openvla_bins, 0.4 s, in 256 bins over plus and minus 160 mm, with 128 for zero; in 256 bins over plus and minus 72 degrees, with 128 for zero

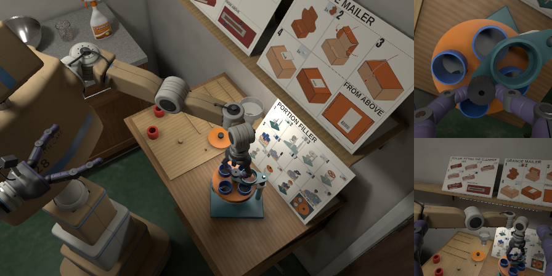R -294 17 743, 61 -61 51, 79 50 -36, 126, tips 0 -74 146, 0 74 147. L 104 126 1204, 0 57 82, 87 41 -29, 24, tips 0 20 145, 0 -21 146. Base. Camera 1289, 0 -57 -82

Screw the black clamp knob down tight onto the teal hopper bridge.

128 128 128 128 128 128 255 128 128 128 128 128 128 128 128 128 128 127 128 57 128 150 137 128 94 145 128 128 128
